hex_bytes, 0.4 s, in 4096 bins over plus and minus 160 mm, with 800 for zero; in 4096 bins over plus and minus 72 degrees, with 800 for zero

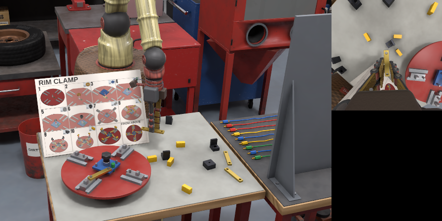R -9 920 1601, 1 100 -1, -29 0 -96, 15. Base. Camera 1041, 2 47 88, 100 -4 0

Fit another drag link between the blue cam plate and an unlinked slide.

536CAA6047FD806934F1B800800800
